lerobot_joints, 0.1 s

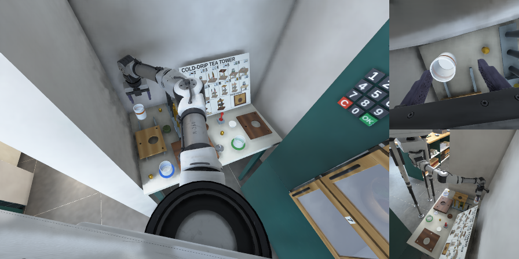R joints -8 88 -98 55 88 -75 35, 816 404 868, 13 9 -99, 48 -88 -1, 82. Torso joints 666. Base. Head 9 54. Camera 242 11 1448, 58 10 -81, 16 -99 0
{"j1.pos": -7.7, "j2.pos": 88.4, "j3.pos": -97.7, "j4.pos": 55.3, "j5.pos": 88.4, "j6.pos": -74.8, "j7.pos": 35.1, "grip.pos": 75, "t1.pos": 665.6, "forward.pos": 0.0, "left.pos": 0.0, "turn_left.pos": 0.0, "pan.pos": 9.3, "tilt.pos": 53.9}

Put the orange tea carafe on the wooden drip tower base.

{"j1.pos": -14.4, "j2.pos": 87.8, "j3.pos": -96.5, "j4.pos": 44.5, "j5.pos": 92.1, "j6.pos": -81.4, "j7.pos": 30.3, "grip.pos": 75, "t1.pos": 665.5, "forward.pos": -0.1, "left.pos": 0.0, "turn_left.pos": 0.0, "pan.pos": 9.3, "tilt.pos": 53.9}
